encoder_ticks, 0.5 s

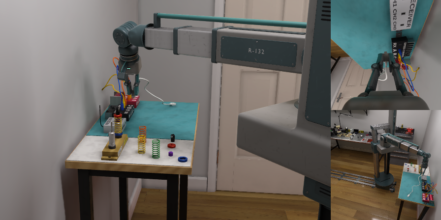R joints -15 89 119 102 -18 -79 65, 762 121 132, 24 -25 -94, 74 67 2, 13. Torso joints 707. Base. Camera -562 971 550, 76 -57 -30, -60 -80 1
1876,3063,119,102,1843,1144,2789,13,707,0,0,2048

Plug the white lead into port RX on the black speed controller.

1817,2964,133,117,1578,1320,2920,0,707,0,0,2048
